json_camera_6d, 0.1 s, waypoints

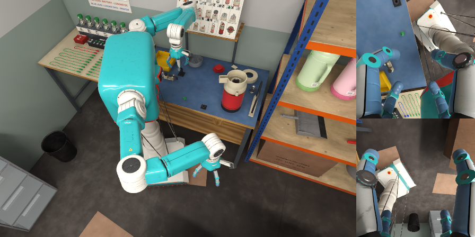R 138 220 957, 7 58 81, -93 33 -16, 126, tips 0 -72 123, 72 0 123, 0 73 123, -73 0 123. L -1 -303 1242, 5 55 83, 15 82 -56, 64, tips 0 39 123, 39 0 123, 0 -39 123, -39 0 123. Base. Camera 2019, -6 -56 -82
{"right": {"position": [0.138, 0.220, 0.957], "rotation": [0.359, 0.747, -0.559, -0.931, 0.330, -0.158], "gripper": 0.126, "thumb": [0.000, -0.072, 0.123], "index": [0.072, 0.000, 0.123], "middle": [0.000, 0.073, 0.123], "ring": [-0.073, 0.000, 0.123]}, "left": {"position": [-0.001, -0.303, 1.242], "rotation": [0.987, -0.156, 0.042, 0.153, 0.817, -0.556], "gripper": 0.064, "thumb": [0.000, 0.039, 0.123], "index": [0.039, 0.000, 0.123], "middle": [0.000, -0.039, 0.123], "ring": [-0.039, 0.000, 0.123]}, "base": [0.000, 0.000, 0.000]}

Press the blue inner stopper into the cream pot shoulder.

{"right": {"position": [0.139, 0.219, 0.956], "rotation": [0.359, 0.745, -0.563, -0.931, 0.331, -0.156], "gripper": 0.126, "thumb": [0.000, -0.072, 0.124], "index": [0.073, 0.000, 0.123], "middle": [0.000, 0.073, 0.124], "ring": [-0.073, 0.000, 0.123]}, "left": {"position": [0.003, -0.354, 1.256], "rotation": [0.938, -0.297, 0.178, 0.346, 0.777, -0.526], "gripper": 0.064, "thumb": [0.000, 0.039, 0.123], "index": [0.039, 0.000, 0.123], "middle": [0.000, -0.039, 0.123], "ring": [-0.039, 0.000, 0.123]}, "base": [0.000, 0.000, 0.001]}
